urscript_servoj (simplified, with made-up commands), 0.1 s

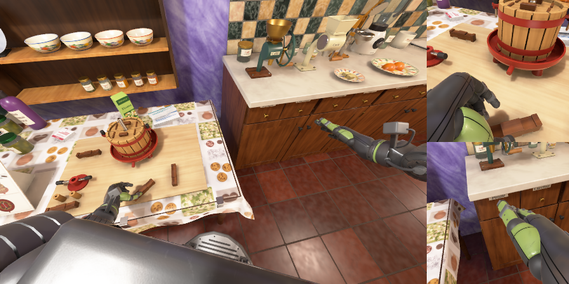R joints 67 83 -76 120 -99 30 -121, 458 -241 286, 7 67 -74, 99 -10 1, 28, tips 55 104 74, 26 141 100, 5 154 102, -18 145 97, -40 123 85. L joints -56 17 20 132 -7 -37 96, 249 384 74, 56 -24 -79, -40 -92 -1, 28, tips 15 -17 125, 15 -77 125, 7 -43 75, -10 -40 66, -21 -39 60. Torso joints 447. Base. Camera 93 16 675, 61 14 -78, 22 -98 0
right: servoj([1.1703, 1.4449, -1.3192, 2.0966, -1.7321, 0.5274, -2.1075])
right: rq_move(180)
right: set_thumb([0.055, 0.104, 0.074])
right: set_index([0.026, 0.141, 0.100])
right: set_middle([0.005, 0.154, 0.102])
right: set_ring([-0.018, 0.145, 0.097])
right: set_little([-0.040, 0.123, 0.085])
left: servoj([-0.9694, 0.2980, 0.3487, 2.3092, -0.1207, -0.6402, 1.6729])
left: rq_move(182)
left: set_thumb([0.015, -0.017, 0.125])
left: set_index([0.015, -0.077, 0.125])
left: set_middle([0.007, -0.043, 0.075])
left: set_ring([-0.010, -0.040, 0.066])
left: set_little([-0.021, -0.039, 0.060])
set_torso([0.447])
set_base([0.000, 0.000, 0.0000])

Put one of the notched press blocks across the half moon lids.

right: servoj([1.1704, 1.4450, -1.3191, 2.0969, -1.7330, 0.5279, -2.1067])
right: set_index([0.026, 0.144, 0.096])
right: set_ring([-0.018, 0.144, 0.098])
left: servoj([-0.9949, 0.3177, 0.3577, 2.2870, -0.0930, -0.5821, 1.6771])
left: rq_move(181)
left: set_little([-0.021, -0.040, 0.059])
set_base([0.000, 0.000, -0.0001])
